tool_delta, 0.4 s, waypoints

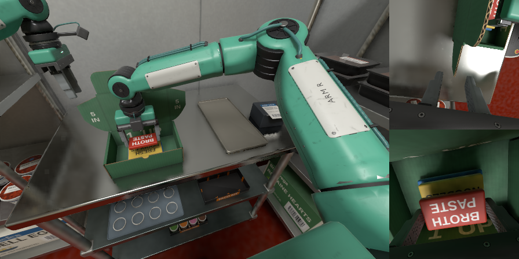R -180 382 395, 0 100 0, 95 0 30, 95. L -366 220 438, 9 99 -5, 28 -8 -96, 36. Base. Head -18 40. Camera 467, 0 65 76, 100 0 0

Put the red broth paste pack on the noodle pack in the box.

R500501537501500500498 L501500500500500500500 B500500500
